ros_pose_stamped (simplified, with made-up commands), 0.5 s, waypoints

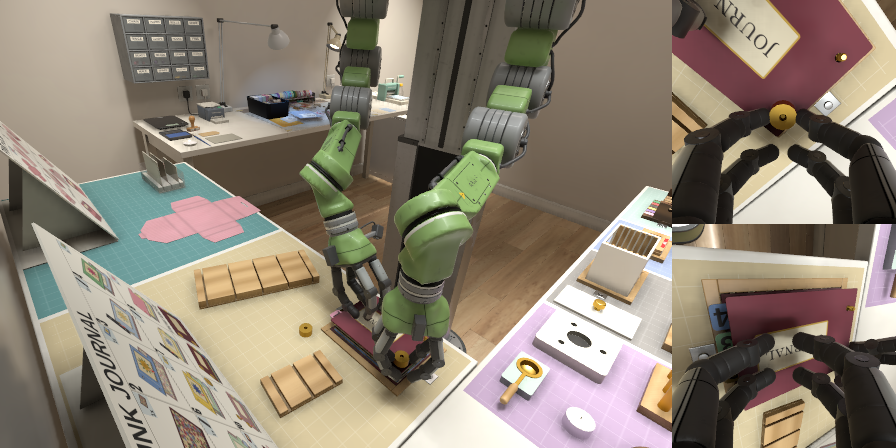R 478 137 51, 7 50 -87, 13 86 50, 15, tips 18 -15 146, 18 16 147, -18 16 147, -18 -16 146. L 543 251 45, 0 0 -100, -55 83 0, 20, tips 19 17 147, 18 -19 147, -18 -12 145, -18 12 145. Base. Camera 932 397 518, -69 -52 -49, -62 78 5
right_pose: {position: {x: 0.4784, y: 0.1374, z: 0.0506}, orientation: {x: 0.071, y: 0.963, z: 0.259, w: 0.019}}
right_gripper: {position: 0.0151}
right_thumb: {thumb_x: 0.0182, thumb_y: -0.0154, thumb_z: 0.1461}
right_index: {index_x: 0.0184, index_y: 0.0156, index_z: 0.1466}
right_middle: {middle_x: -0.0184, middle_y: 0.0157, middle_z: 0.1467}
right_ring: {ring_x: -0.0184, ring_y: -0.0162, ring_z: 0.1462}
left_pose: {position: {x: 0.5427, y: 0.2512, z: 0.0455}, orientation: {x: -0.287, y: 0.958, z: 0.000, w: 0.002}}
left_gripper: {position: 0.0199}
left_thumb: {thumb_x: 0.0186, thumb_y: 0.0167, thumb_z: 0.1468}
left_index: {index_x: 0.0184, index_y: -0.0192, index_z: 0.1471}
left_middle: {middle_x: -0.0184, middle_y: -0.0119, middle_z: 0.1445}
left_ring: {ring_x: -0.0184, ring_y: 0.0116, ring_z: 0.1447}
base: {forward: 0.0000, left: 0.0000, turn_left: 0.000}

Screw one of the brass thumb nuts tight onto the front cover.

right_pose: {position: {x: 0.4773, y: 0.1366, z: 0.0471}, orientation: {x: 0.070, y: 0.963, z: 0.258, w: 0.019}}
right_gripper: {position: 0.0220}
right_thumb: {thumb_x: 0.0192, thumb_y: -0.0224, thumb_z: 0.1481}
right_index: {index_x: 0.0184, index_y: 0.0155, index_z: 0.1466}
right_ring: {ring_x: -0.0184, ring_y: -0.0164, ring_z: 0.1461}
left_pose: {position: {x: 0.5449, y: 0.2306, z: 0.0457}, orientation: {x: 0.281, y: 0.960, z: 0.002, w: 0.001}}
left_gripper: {position: 0.0053}
left_thumb: {thumb_x: 0.0187, thumb_y: 0.0135, thumb_z: 0.1459}
left_index: {index_x: 0.0184, index_y: -0.0123, index_z: 0.1451}
left_middle: {middle_x: -0.0184, middle_y: -0.0136, middle_z: 0.1451}
left_ring: {ring_x: -0.0184, ring_y: 0.0133, ring_z: 0.1453}
base: {forward: -0.0002, left: 0.0000, turn_left: 0.000}
